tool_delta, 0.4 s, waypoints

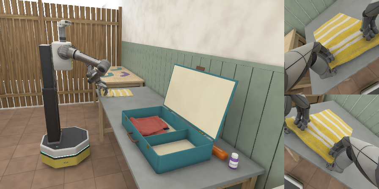R -430 661 2027, -16 99 0, 90 15 40, 30, tips 15 27 134, 25 74 135, 6 74 135, -12 75 131. L -472 661 2195, -12 99 -10, -95 -15 -27, 30, tips 15 -27 134, 25 -73 135, 7 -74 135, -11 -75 131. Base. Camera 685, 1 30 95, 100 -5 0

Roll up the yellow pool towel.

R501483506494499498501t500500500i500500500m500500500r500500499 L501524507506499502501t500500501i500498500m500499501r500500500 B500500500
